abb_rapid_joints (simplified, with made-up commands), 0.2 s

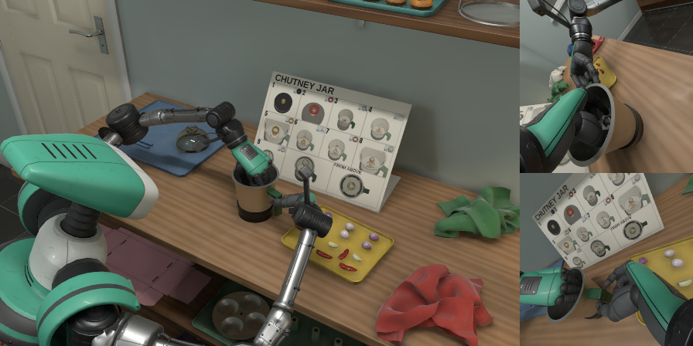R joints 104 45 -57 90 110 -61 57, 637 -36 94, -35 85 -41, 93 25 -28, 20, tips 15 23 124, 15 71 125, 7 43 74, -10 40 66, -21 39 59. L joints 133 41 -82 95 106 -69 -15, 605 51 72, 13 4 -99, -35 94 0, 15, tips 15 -25 124, 15 -68 125, 7 -42 71, -10 -39 64, -21 -39 58. Torso joints 37. Base. Camera 160 -889 878, 36 73 -58, 90 -44 0
T_ROB_R: MoveAbsJ [104.1,44.7,-56.7,90.4,110.4,-60.9,56.9], v10, fine, tool0;
T_ROB_R: g_MoveTo 19.6;
T_ROB_R: Set_thumb [15.4,22.6,124.1];
T_ROB_R: Set_index [15.3,71.1,124.9];
T_ROB_R: Set_middle [6.5,43.2,73.7];
T_ROB_R: Set_ring [-9.8,39.9,65.9];
T_ROB_R: Set_little [-21.5,39.0,59.2];
T_ROB_L: MoveAbsJ [133.1,41.2,-82.2,95.2,106.3,-69.2,-15.4], v10, fine, tool0;
T_ROB_L: g_MoveTo 14.8;
T_ROB_L: Set_thumb [15.3,-25.5,124.0];
T_ROB_L: Set_index [15.0,-68.5,125.5];
T_ROB_L: Set_middle [6.6,-42.1,71.3];
T_ROB_L: Set_ring [-9.6,-39.2,63.7];
T_ROB_L: Set_little [-21.0,-38.9,58.0];
Set_torso [37.1];
Set_base [0.0,0.0,0.0];

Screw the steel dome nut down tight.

T_ROB_R: MoveAbsJ [103.6,44.8,-56.8,90.4,110.4,-60.6,56.5], v10, fine, tool0;
T_ROB_R: g_MoveTo 19.7;
T_ROB_R: Set_thumb [15.6,22.7,124.1];
T_ROB_R: Set_index [15.2,70.9,124.8];
T_ROB_R: Set_middle [6.5,43.2,73.1];
T_ROB_R: Set_ring [-9.9,39.8,65.9];
T_ROB_R: Set_little [-21.2,39.1,58.9];
T_ROB_L: MoveAbsJ [138.7,41.5,-88.3,102.5,92.3,-67.8,15.9], v150, fine, tool0;
T_ROB_L: g_MoveTo 14.6;
T_ROB_L: Set_thumb [15.6,-24.8,124.4];
T_ROB_L: Set_index [14.9,-68.0,125.0];
T_ROB_L: Set_middle [6.5,-42.2,72.4];
T_ROB_L: Set_ring [-9.6,-39.2,65.4];
T_ROB_L: Set_little [-20.9,-39.0,59.2];
Set_torso [39.5];
Set_base [-0.1,0.0,0.0];
